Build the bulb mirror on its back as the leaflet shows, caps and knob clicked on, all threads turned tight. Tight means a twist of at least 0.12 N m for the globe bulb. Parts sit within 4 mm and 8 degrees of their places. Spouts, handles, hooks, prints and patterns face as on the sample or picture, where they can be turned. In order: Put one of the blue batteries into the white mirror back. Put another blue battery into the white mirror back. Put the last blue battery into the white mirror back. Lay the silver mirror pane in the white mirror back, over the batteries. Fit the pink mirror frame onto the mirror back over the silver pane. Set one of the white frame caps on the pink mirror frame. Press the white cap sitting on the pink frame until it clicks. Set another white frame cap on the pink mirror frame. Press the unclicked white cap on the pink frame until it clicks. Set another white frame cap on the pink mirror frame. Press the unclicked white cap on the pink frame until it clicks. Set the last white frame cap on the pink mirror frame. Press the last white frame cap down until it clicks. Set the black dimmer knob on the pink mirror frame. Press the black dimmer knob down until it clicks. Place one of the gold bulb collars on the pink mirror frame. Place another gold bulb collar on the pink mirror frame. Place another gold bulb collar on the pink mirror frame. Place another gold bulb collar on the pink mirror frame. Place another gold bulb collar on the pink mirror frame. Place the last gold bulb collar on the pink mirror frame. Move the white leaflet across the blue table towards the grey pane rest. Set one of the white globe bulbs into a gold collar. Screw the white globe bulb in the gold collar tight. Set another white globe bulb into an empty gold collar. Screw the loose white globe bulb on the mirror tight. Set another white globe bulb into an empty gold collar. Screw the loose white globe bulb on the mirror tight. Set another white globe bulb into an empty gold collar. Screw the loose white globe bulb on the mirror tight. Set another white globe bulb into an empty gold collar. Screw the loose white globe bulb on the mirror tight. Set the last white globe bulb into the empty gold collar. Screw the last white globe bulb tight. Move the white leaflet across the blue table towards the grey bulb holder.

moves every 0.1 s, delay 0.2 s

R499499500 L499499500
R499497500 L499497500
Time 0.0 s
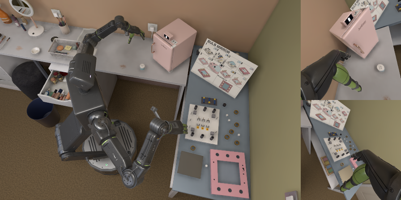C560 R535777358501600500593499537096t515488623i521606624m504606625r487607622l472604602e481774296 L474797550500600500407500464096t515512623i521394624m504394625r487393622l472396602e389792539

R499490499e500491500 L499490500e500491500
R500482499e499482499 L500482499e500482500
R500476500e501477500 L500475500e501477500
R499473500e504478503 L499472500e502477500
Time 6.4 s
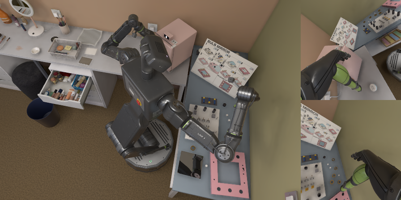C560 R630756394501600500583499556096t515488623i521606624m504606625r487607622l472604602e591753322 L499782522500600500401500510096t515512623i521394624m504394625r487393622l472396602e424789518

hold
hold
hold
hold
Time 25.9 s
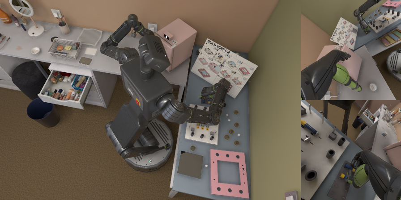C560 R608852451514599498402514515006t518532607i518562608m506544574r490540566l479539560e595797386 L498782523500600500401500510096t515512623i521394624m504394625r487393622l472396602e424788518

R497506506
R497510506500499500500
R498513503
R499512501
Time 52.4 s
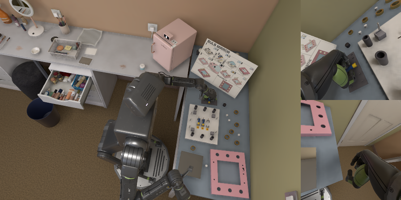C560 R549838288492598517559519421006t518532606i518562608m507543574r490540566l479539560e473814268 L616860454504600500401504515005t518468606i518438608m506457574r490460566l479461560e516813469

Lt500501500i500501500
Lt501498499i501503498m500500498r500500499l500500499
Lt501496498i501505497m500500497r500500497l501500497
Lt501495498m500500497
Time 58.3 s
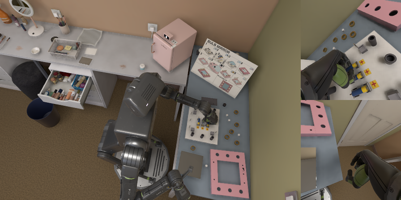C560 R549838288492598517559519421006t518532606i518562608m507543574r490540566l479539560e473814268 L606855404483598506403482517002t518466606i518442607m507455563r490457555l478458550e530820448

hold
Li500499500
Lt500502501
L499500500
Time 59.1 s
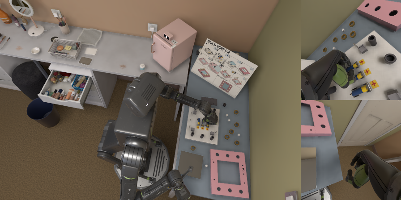C560 R549838288492598517559519421006t518532606i518562608m507543574r490540566l479539560e473814268 L606855404482598506403482517007t518469606i518439608m507455563r490457555l478458550e530820448

L500474501m500502507r501503505l501502506
L500481500m500501507r500501506l501501504
L500490500m500500505
L499496500m500500504r500500503l500500502
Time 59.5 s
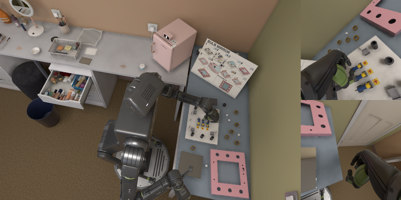C560 R549838288492598517559519421006t518532606i518562608m507543574r490540566l479539560e473814268 L606845405483598506403482517006t518469607i518438608m507456568r490459559l478460554e533819448

Lr500500502
Lr500500502
Lr500500502l500500502
hold
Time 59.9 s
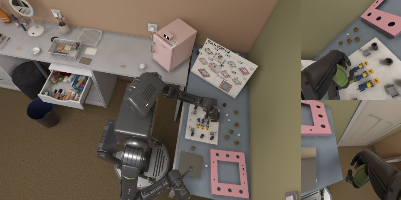C560 R549838288492598517559519421006t518532606i518562608m507543574r490540566l479539560e473814268 L606843404483598506403482517006t518469607i518438608m507457574r490459564l478460557e534819448

Ll501500501
L500499500
Ll501501501
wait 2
Li499499501
Lt500505507i498492509
Lt500518516i496477517
Lt501534516i497464514
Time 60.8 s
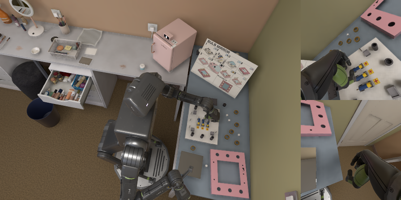C560 R549838288492598517559519421006t518532606i518562608m507543574r490540566l479539560e473814268 L606843404482598506403482517006t518469607i518438608m507457574r490459566l479461560e534819448

Lt498535509i499470506
Lt498525501i501484500
Lt497512498i501493498
hold
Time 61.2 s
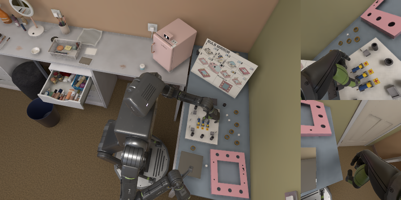C560 R549838288492598517559519421006t518532606i518562608m507543574r490540566l479539560e473814268 L606843404482598506403482517056t518501625i514402625m507457574r490459566l479461560e534819448

hold
L499499500500500499500t500496501i500505500
L499499500499500498500i500504500
L499499500499500498500t500494501i500502500
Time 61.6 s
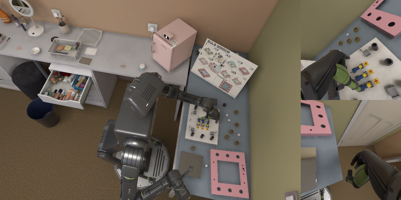C560 R549838288492598517559519421006t518532606i518562608m507543574r490540566l479539560e473814268 L606843404482598506403482517070t515512623i515399625m507457574r490459566l479461560e534819448

L499498500499500498500t500493501i500498499
L498498500499501498500t500494500i500496498
L499499500499501497500t500495500i500496498
L499499500t500496500i500491498
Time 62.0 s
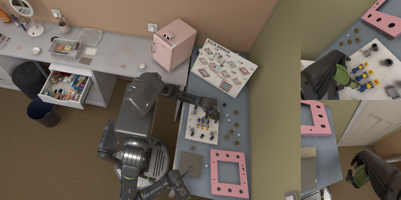C560 R549838288492598517559519421006t518532606i518562608m507543574r490540566l479539560e473814268 L606843404485599505403484517060t515506624i515407627m507457574r490459566l479461560e533819448

L499499500499500498500t500495500
L499499500499500497500
L499499500499500497500t500496500
L499499500499501497500t500496500
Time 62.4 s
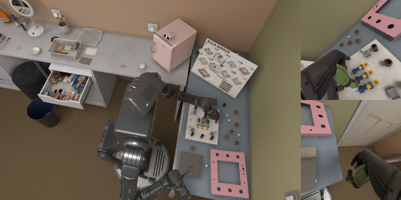C560 R549838288492598517559519421006t518532606i518562608m507543574r490540566l479539560e473814268 L606843404489599504402488519055t515499625i515401626m507457574r490459566l479461560e531819449

L499499500499501497500t500496500
L499499500499501496500t500496500
L498499500498500496500t500496500
L499499499498500497500t500496500
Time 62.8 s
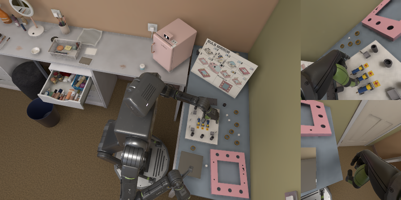C560 R549838288492598517559519421006t518532606i518562608m507543574r490540566l479539560e473814268 L606843403493600503402493520051t516494625i515399625m507457574r490459566l479461560e529820450

L499499499499500497500
L499500499499501497500t500497500
L499501500499501498500t500497500
L499501501499500498500
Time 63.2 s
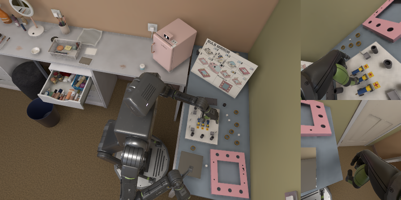C560 R549838288492598517559519421006t518532606i518562608m507543574r490540566l479539560e473814268 L606843403499600501402498520047t516490625i515399625m507457574r490459566l479461560e526820451

L499501501t500498500
L499502500t500498500
L500502500500500499500
L499502500t500498499i500505501l500500499
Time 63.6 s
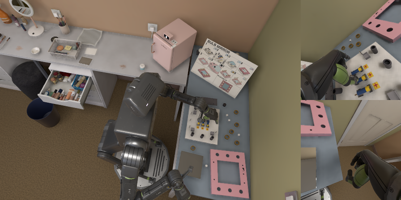C560 R549838288492598517559519421006t518532606i518562608m507543574r490540566l479539560e473814268 L606843403501600500402501520044t516487625i515399625m507457574r490459566l479461560e524821452

L499502500499500499500t500485497i500519503m500500498r500500498l500500498
Lt500498500i500502500m500499500r500501500l500499500
L500501500t500500501i500494498r500500501l500500501
L500501500t500501501i500488497r500500501
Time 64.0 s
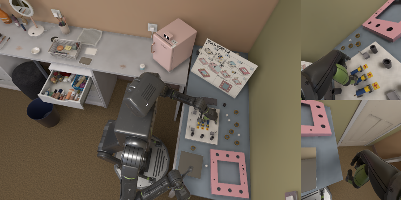C560 R549838288492598517559519421006t518532606i518562608m507543574r490540566l479539560e473814268 L606845403503600499402503520034t516482624i515409628m507457574r490460566l479461559e523821452

L499502500t500499501i500493498
L499501500500501499500t500498500i500495498
L499501501t500497500i500493498
L499501501500500500500i500491498
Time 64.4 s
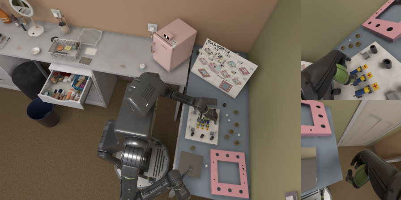C560 R549838288492598517559519421006t518532606i518562608m507543574r490540566l479539560e473814268 L606845403503600499402503520033t515480624i515408627m507456574r490460566l479461560e523821452

L500501500i500491498
L500501500t500498500
L500501500
L499504501t500498500
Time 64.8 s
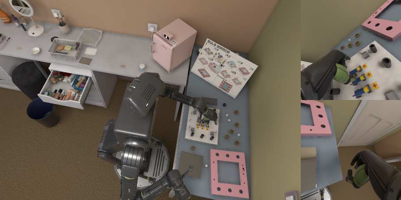C560 R549838288492598517559519421006t518532606i518562608m507543574r490540566l479539560e473814268 L606846403503600499402503521034t516477624i515401626m507456574r490460566l479461560e522821452

L499507501
L498511501500500501500
L498513501501500502500
L497515502501500502500t500492498i500512503m500501499r500500499l500500499
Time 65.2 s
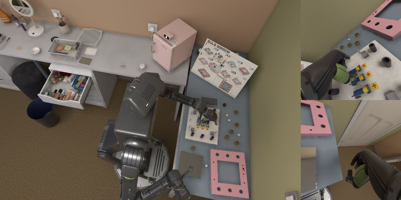C560 R549838288492598517559519421006t518532606i518562608m507543574r490540566l479539560e473814268 L606848403503600499402503521033t516475624i515399625m507456574r490460566l479461560e522822452

L496516502501500502500t502479492i501530503m500500497r500500497l501500497
L495514502501500502500t503469485i502545498m500500497
L496510502i502540497m500500497r500500497l501499497
L497496501500500501500t504478489i503538495m500500497r500500497l501500497
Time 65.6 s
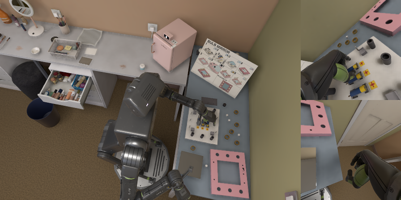C560 R549838288492598517559519421006t518532606i518562608m507543574r490540566l479539560e473814268 L606853403501600500402501521020t516466622i515406627m507456573r490460566l479461559e521822451

L498484500500500500500t502491496i504531492m500500497r500500497l500500498
L493479502t501486500i506537480m500500497r500500497l500500498
L486483506t501482497i504529483m500500497r500500497l500500498
L481493508t501487495i504529484m500500497l500499498
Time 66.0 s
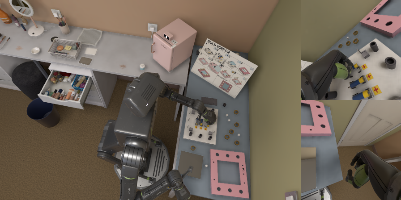C560 R549838288492598517559519421006t518532606i518562608m507543574r490540566l479539560e473814268 L606850403503600500402503521000t519441611i517437626m507456569r490460561l479461555e520822452

L482499508t497525510i499505500m500501507r500500507l500500506
L489504505t496526510i498505500
L497507502i499506500
L500511501500500501500i500506500
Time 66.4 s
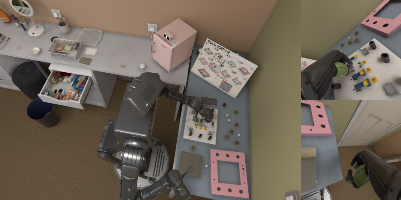C560 R549838288492598517559519421006t518532606i518562608m507543574r490540566l479539560e473814268 L599847406503600500402503521000t519438615i516433626m507456567r491460560l479460554e516821456

L498513501500500502500i501506500
L496516501t501493497i502511496r500500499l500500499
L495517502501500503500t499506502i500502500r499500500l500501500
L495515502t499511503
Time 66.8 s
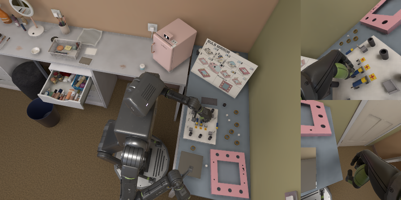C560 R549838288492598517559519421006t518532606i518562608m507543574r490540566l479539560e473814268 L598850406503600500402503521000t515456623i516442626m507457574r490460566l479461560e514821456

L495509502t499515505i500503500
L496497501500500500500t499517504
L497483500499500499500t499519505
L491480500499500498500t499518504i500502499
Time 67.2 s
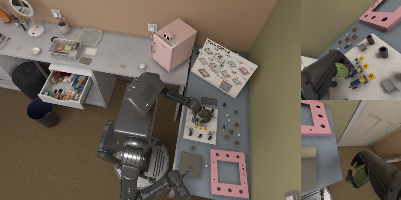C560 R549838288492598518559519421006t518532606i518562608m507543574r490540566l479539560e473814268 L598853406502600500402502521000t515452621i516443626m507457574r490460566l478461560e514822456

L483485501t500512502
L479494501t500505501
L481499501t501494499
L489504500t501491498
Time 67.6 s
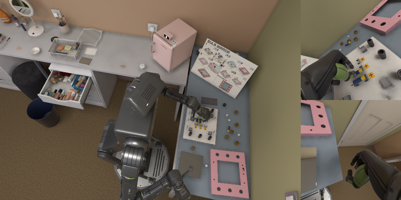C560 R549838288492598517559519421006t518532606i518562608m507543574r490540566l479539560e473814268 L595847406503600499402503521005t514471626i516444625m507457574r490460566l478461560e512821457

L496508500t500492498
L499511501500501501500
L499513502t500497500
L499517502501500502500
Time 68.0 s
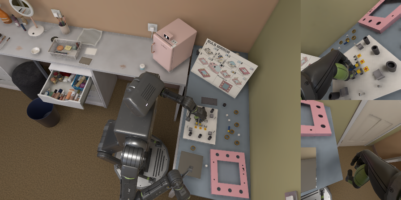C560 R549838288492598517559519421006t518532606i518562608m507543574r490540566l479539560e473814268 L589848406504600499402504521000t515464625i516444625m507457574r490460566l478461560e507821458

L500519503501500503500t500496500
L501517503t500495499i499495502
L502516503501499502500t501493499i499494503
Li499495502
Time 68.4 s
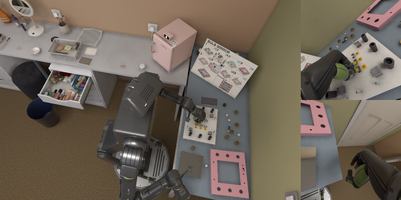C560 R548838288492598517559519421006t518532606i518562608m507543574r490540566l479539560e473814268 L588851406502600499402502521000t515466625i517448624m507457574r490460566l478461560e506821458

L504515502501500501500t501493499i499495501
Li499495501
hold
Lt501494498i499492501
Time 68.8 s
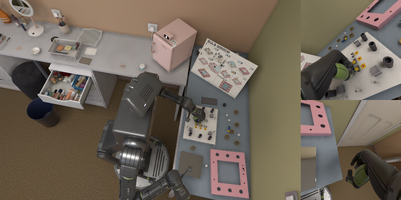C560 R548838288492598518559519421006t518532606i518562608m507543574r490540566l479539560e474814269 L588851406501600500402501521000t514465625i516446626m507457574r490460566l478461560e506821458

L505508502500499500500t501501499i498484500
L506498500499499498500t501503499i498482500
L507489500499500497500t501504499i498482500
L504482500i498485500
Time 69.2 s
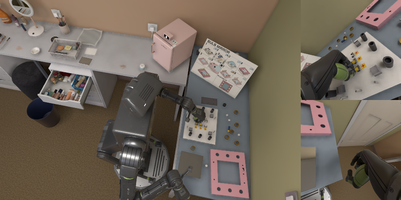C560 R548838288492598518559519421006t518532606i518562608m507543574r490540566l479539560e474814269 L588851406501600500402501521000t515465624i516444625m507457574r490460566l478461560e506821458

L501481500t500503500i498490500
L500486500i500501501
L500492500i501508501
Li501510501
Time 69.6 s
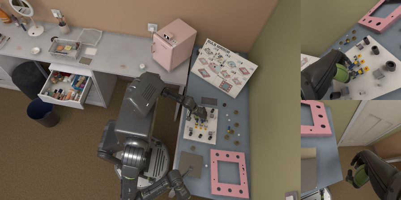C560 R549838288492598517559519421006t518532606i518562608m507543574r490540566l479539560e473814268 L590846406503600499402503521012t515469623i514427624m507457574r490460566l478461560e508821458

L500499501
hold
hold
L504501499500496500500
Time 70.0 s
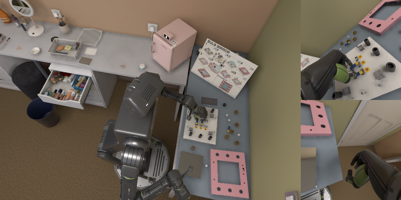C560 R549838288492598517559519421006t518532606i518562608m507543574r490540566l479539560e473814268 L590844406503600499402503521010t515471624i515434626m507457574r490460566l478461560e509821458

L508503498500493500500
L513507497500490500500
L515509498500488500500
L510510499500491499500
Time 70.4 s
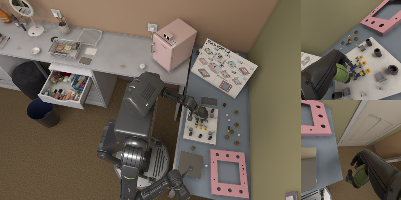C560 R549838288492598517559519421006t518532606i518562608m507543574r490540566l479539560e473814268 L591844406503600499401503516010t515471624i515435626m507457574r490460566l478461560e510822456

L504511500
L501511500500499500500
L500509500
L499505500
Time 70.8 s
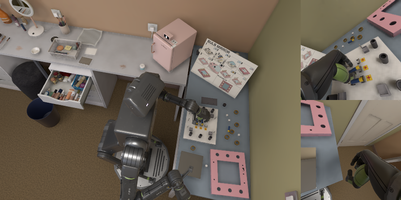C560 R549838288492598517559519421006t518532606i518562608m507543574r490540566l479539560e473814268 L596849405504600500400504504010t515471624i515435626m507457574r490460566l478461560e511824450

hold
hold
hold
L500499501t500497501i501507500
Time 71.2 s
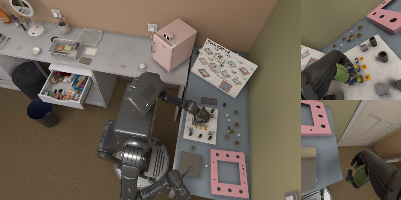C560 R549838288492598517559519421006t518532606i518562608m507543574r490540566l479539560e473814268 L596852405503600500400503503010t515471624i515435626m507457574r490460566l478461560e510825450

hold
Lt500497500i501507499
Lt500494499i500502499
Lt500497499i501505499l500499500
Lt500494498i501509497m500500499r500499498l501499498
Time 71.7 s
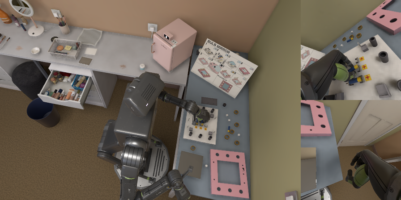C560 R549838288492598517559519421006t518532606i518562608m507543574r490540566l479539560e473814268 L596852405503600500400503503004t515468625i516441626m507457574r490460566l478461560e510824450

L499499500500503500500t501490497i502513496m500500497r501500497
L499498501500506500500t501490497i502513495l501500497
L498498501500509500500m500500497r500500497
L498498501500511500500m500500497r500500497l500500498
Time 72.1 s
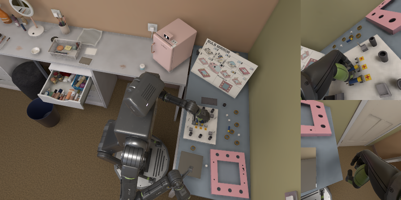C560 R549838288492598517559519421006t518532606i518562608m507543574r490540566l479539560e473814268 L596852405503600500400503506001t515465624i516442626m507456572r490460564l479460558e510824450

L498499501500509500500i502512496m500500497r500500497l500500498
L498499501500506500500m500500497r500500497l500499498
hold
Lm500500497r500499497l500499498
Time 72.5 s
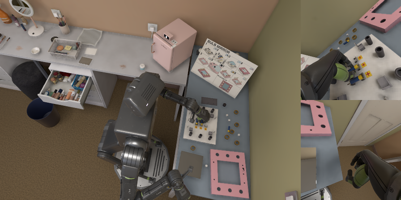C560 R549838288492598517559519421006t518532606i518562608m507543574r490540566l479539560e473814268 L595852406503600499402503520001t516466624i516442625m507456568r490460561l479460555e511822456

hold
Lt500490497m500500497l500499498
Lr499499499l500499498
hold
Lt500493498i501509497m500499499r500499499
Lt500498499i500503499m500499500r501500500l500500501
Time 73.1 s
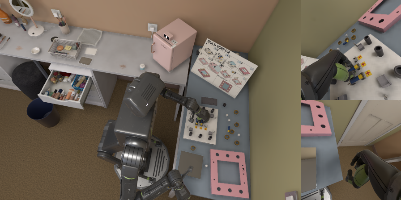C560 R549838288492598517559519421006t518532606i518562608m507543574r490540566l479539560e473814268 L595852406503600499402503521001t516465624i516442626m507456564r490459557l478458552e511822457

Lt500501500i500499500m500500501
Lt500503500i500497500r500501501
Lt500503500i500497500
hold
L500498501t500499500i499498500m500501501r500500501l500501501
L500495500t500499500m500500502r500500503
L500492500t500500501m500503504r500501503l501502503
